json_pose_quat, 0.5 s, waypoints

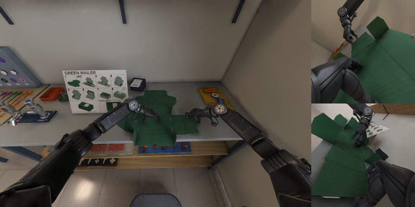R 551 -244 19, 9 16 -98, 47 86 19, 37, tips 10 4 94, 12 71 92, 5 36 63, -8 34 55, -18 33 50. L 544 28 13, 2 -4 -100, -17 99 -4, 81, tips 14 12 102, 18 -89 104, 4 -90 106, -10 -90 102, -23 -87 86. Base. Head 0 45. Camera 131 -3 595, 71 0 -71, 0 -100 0
{"right": {"position": [0.551, -0.244, 0.019], "rotation": [0.024, 0.247, 0.964, 0.091], "gripper": 0.037, "thumb": [0.010, 0.004, 0.094], "index": [0.012, 0.071, 0.092], "middle": [0.005, 0.036, 0.063], "ring": [-0.008, 0.034, 0.055], "little": [-0.018, 0.033, 0.050]}, "left": {"position": [0.544, 0.028, 0.013], "rotation": [0.010, -0.084, 0.996, -0.019], "gripper": 0.081, "thumb": [0.014, 0.012, 0.102], "index": [0.018, -0.089, 0.104], "middle": [0.004, -0.090, 0.106], "ring": [-0.010, -0.090, 0.102], "little": [-0.023, -0.087, 0.086]}, "base": [0.000, 0.000, 0.000], "head": [-0.005, 0.783]}

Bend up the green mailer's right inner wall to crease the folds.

{"right": {"position": [0.551, -0.214, 0.059], "rotation": [0.024, 0.247, 0.964, 0.095], "gripper": 0.021, "thumb": [0.016, 0.010, 0.091], "index": [0.013, 0.070, 0.092], "ring": [-0.008, 0.034, 0.056]}, "left": {"position": [0.542, 0.030, 0.000], "rotation": [0.005, -0.086, 0.996, -0.018], "gripper": 0.073, "thumb": [0.016, 0.006, 0.103], "middle": [0.004, -0.084, 0.108], "little": [-0.024, -0.088, 0.086]}, "base": [0.000, 0.000, 0.001]}
